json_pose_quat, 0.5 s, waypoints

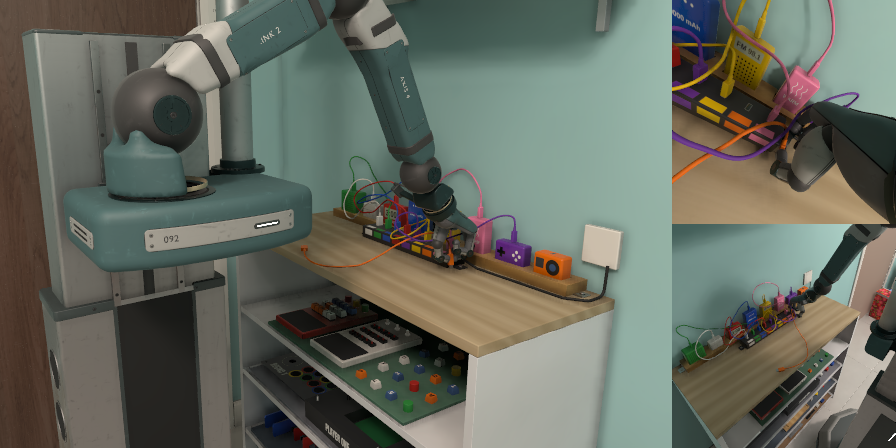R 43 599 13, -15 3 -99, 21 98 0, 2, tips 17 34 106, 19 58 108, 7 44 68. Base. Camera 817 -266 376, -78 58 -24, 59 81 1
{"arm": {"position": [0.043, 0.599, 0.013], "rotation": [0.076, -0.104, -0.992, -0.009], "gripper": 0.002, "thumb": [0.017, 0.034, 0.106], "index": [0.019, 0.058, 0.108], "middle": [0.007, 0.044, 0.068]}, "base": [0.000, 0.000, 0.000]}

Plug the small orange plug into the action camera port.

{"arm": {"position": [0.040, 0.597, 0.013], "rotation": [0.124, -0.167, -0.978, -0.021], "gripper": 0.000, "thumb": [0.018, 0.038, 0.105], "index": [0.019, 0.054, 0.107], "middle": [0.007, 0.044, 0.066]}}
